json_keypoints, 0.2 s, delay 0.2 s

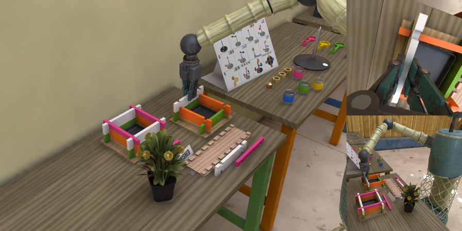R 853 -290 102, -1 -1 -100, -99 16 1, 11. Base. Camera 224 890 911, 43 -70 -57, -85 -52 0
{"arm": {"points": [854.7, -288.5, 222.4, 868.9, -292.3, 102.3, 838.1, -287.4, 102.5]}, "base": [0.0, 0.0, 0.000]}

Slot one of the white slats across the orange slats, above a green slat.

{"arm": {"points": [854.2, -288.7, 209.0, 863.1, -290.8, 88.9, 843.3, -287.7, 89.1]}, "base": [0.1, 0.0, 0.000]}
